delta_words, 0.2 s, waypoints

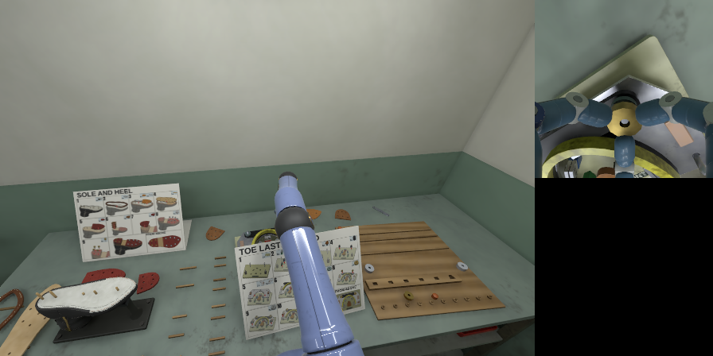R 80 726 692, 0 100 1, 61 1 -79, 24, tips 0 -19 130, 17 9 131, -18 11 132. Base. Camera 807, 0 56 83, 100 0 0

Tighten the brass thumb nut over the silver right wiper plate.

R right 1 tipnear 1 cw 19 close 14t500502499i498499499m502498499 B500500500
